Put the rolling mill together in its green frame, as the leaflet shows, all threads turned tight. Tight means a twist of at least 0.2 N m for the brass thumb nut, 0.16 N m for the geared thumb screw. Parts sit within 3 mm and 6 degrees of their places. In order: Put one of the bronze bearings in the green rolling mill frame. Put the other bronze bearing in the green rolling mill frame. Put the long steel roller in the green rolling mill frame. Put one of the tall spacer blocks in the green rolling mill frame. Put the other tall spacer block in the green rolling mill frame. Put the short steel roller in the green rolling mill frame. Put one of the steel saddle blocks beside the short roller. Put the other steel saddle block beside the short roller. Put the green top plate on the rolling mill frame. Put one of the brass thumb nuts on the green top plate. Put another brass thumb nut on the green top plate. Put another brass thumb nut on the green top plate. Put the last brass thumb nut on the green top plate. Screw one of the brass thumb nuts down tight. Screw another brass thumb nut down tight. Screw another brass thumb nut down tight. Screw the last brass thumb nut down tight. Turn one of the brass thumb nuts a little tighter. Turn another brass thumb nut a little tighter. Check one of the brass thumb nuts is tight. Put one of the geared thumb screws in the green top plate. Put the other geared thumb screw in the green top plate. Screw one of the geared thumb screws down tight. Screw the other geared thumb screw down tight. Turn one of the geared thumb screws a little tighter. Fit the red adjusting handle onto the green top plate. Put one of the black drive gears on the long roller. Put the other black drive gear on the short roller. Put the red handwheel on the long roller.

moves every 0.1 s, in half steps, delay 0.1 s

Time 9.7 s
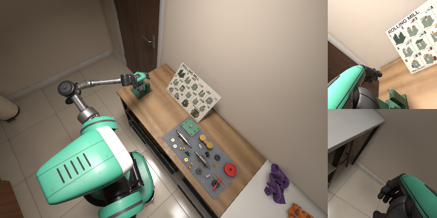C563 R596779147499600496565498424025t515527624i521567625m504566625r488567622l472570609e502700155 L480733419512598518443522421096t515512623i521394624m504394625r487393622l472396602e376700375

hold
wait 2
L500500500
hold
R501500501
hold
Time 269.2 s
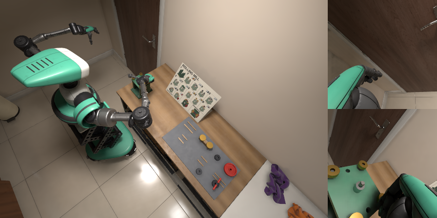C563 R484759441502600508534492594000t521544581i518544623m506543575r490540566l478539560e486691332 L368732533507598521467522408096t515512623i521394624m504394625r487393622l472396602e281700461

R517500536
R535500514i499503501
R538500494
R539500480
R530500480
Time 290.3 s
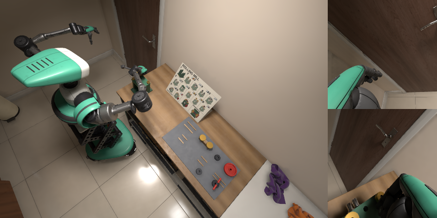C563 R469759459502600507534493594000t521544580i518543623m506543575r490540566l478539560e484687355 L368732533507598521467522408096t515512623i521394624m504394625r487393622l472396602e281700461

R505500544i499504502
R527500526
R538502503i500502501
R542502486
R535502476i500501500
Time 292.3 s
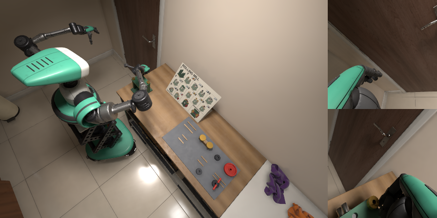C563 R475759461502600507534493594000t521544581i516552626m506543575r490540566l478539560e484689356 L368733533507598520467521408096t515512623i521394624m504394625r487393622l472396602e280700461

R464500490
R459500511i501495499
R456500530
R479500542e489494541
R504500545i499506502
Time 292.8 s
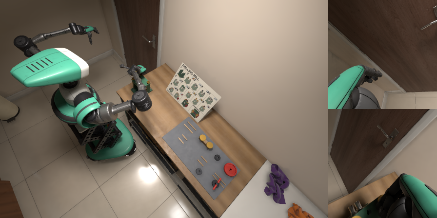C563 R467759461502600507534493594000t521544581i518543623m506543575r490540566l478539560e484689356 L368732533507598521467522408096t515512623i521394624m504394625r487393622l472396602e280700461

R527500529
R541500506
R543500487
R536502477i499501500
R513500466i500497499
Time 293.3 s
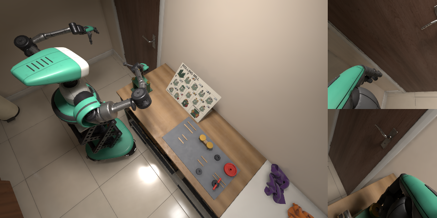C563 R474759465502600507534493594000t521544581i517551625m506543575r490540566l478539560e483689360 L368733534507598520467521408096t515512623i521394624m504394625r487393622l472396602e280700461

R491498464
R475498474
R464502490e497490500
R457500510i501494498
R455500528i501496498
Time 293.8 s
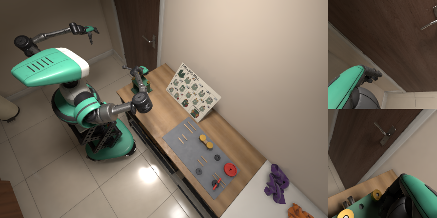C563 R472759458502600507535493593000t521544581i518546624m506543575r490540566l478539560e484689353 L369732533507598520467522408096t515512623i521394624m504394625r487393622l472396602e281700461

R479500542i500499500
R504502545
R527502526i500501501
R537502504i499503501
R542500486i499503501
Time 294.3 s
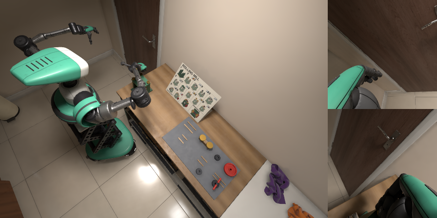C563 R469759467502600507533493594000t521544580i518543623m506543575r490540566l478539560e483689361 L367733534507598520467521408096t515512623i521394624m504394625r487393622l472396602e280700461

R542502477i499501500
R526502478i500500499e505498479
Re500494492
Ri500502500
hold
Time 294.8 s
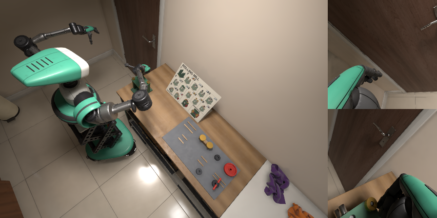C563 R476759463502600507534493594000t521544580i518546624m506543575r490540566l478539560e484689357 L368732533507598520467522408096t515512623i521394624m504394625r487393622l472396602e281699461

Ri500501500
hold
R496500490
R488500473
R477500469
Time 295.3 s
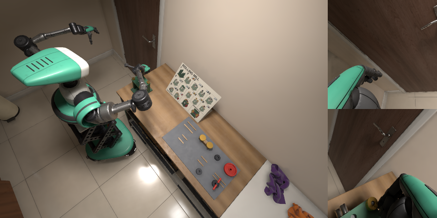C563 R476759462502600507534493594000t521544580i518547624m506543575r490540566l478539560e484689357 L368733533507598520467521408096t515512623i521394624m504394625r487393622l472396602e280699461

R465500480i500501500
R459500500
R457500518500498500500i500502501
R472498534
R496500542i499504501e489498541
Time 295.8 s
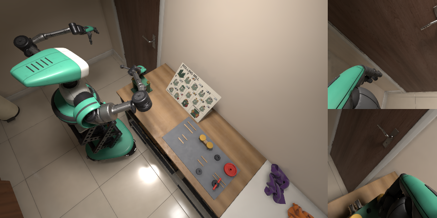C563 R468760460503600507534493594000t521543580i518543623m506543575r490540566l478539560e484689356 L368732533507598521467522408096t515512623i521394624m504394625r487393622l472396602e280699461

R518500537i498507502e492500529
R533500515500500500500i498507502e498502507
R540500496i498509503e503500489
R543500482i498509503e508504476
R525500471i498506502e508502471
